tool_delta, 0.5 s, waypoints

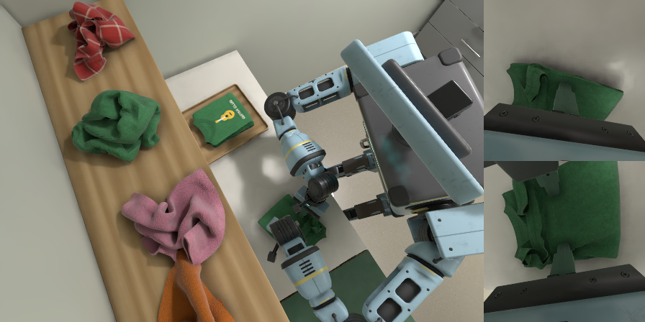R 229 1015 162, -14 95 -28, -74 9 67, 0. L 152 1017 83, 12 99 0, -74 9 67, 0. Base. Camera 1044, 0 94 35, 100 0 0

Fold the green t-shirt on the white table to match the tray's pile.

R499489502500500500546 L500489502499500500543 B500500500
